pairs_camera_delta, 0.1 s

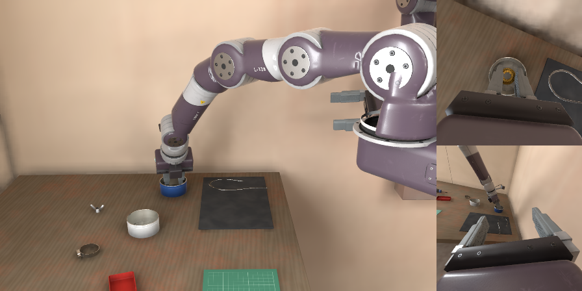R 303 -89 1145, -98 3 18, 11 -72 69, 94. L -124 96 1246, -9 59 80, 98 -8 17, 27. Camera 1383, -2 -93 -37

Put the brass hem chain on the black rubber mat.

R: position x=+0 y=+0 z=+0 rotation rx=+0.1 ry=+0.0 rz=+0.0 | L: position x=-1 y=+10 z=+6 rotation rx=+0.1 ry=-0.2 rz=+0.1
